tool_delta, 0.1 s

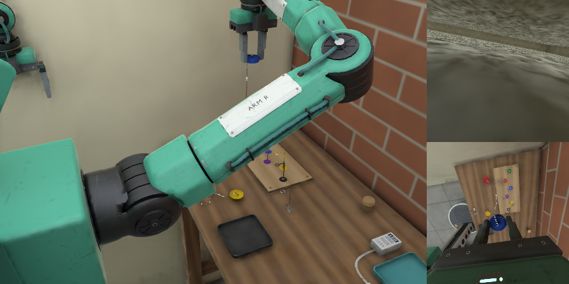R 92 345 923, 0 100 -1, 92 1 39, 38. L -507 416 860, 0 100 0, 93 0 38, 110. Camera 709, -2 55 83, 100 3 0

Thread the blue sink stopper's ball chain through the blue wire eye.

R505536500499501512494 L500500500500500500500
